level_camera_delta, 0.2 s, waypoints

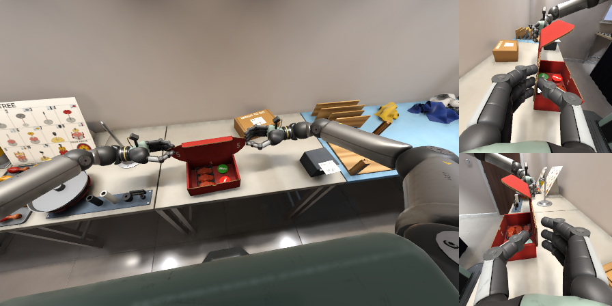R 86 494 464, -98 16 -9, -9 -4 99, 19, tips 0 -19 144, 23 18 146, 0 17 146, -23 17 146. L -244 498 402, 95 18 24, 24 2 -97, 0, tips 0 9 144, 23 -5 146, 0 -6 146, -23 -7 146. Base. Head -9 52. Camera 666, 0 79 62, 100 0 0

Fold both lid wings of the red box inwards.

R480500496500499500497t500502499i500500500m500499500r500499500 L500500500500500500501t500488495i500505498m500510496r500506498 B500500500 E501500
